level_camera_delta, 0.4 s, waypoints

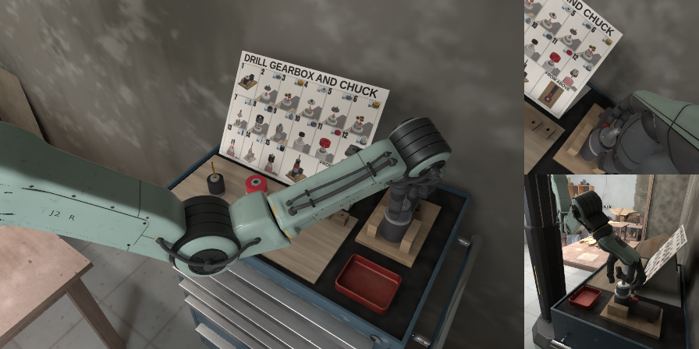R 261 585 548, -1 100 0, 57 1 82, 58, tips 20 18 149, 31 95 150, 8 95 150, -14 48 80. Base. Camera 711, -3 67 74, 100 5 0

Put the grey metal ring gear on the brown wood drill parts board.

R499515501500502499501i500500500m500500500r500500500 B500500500
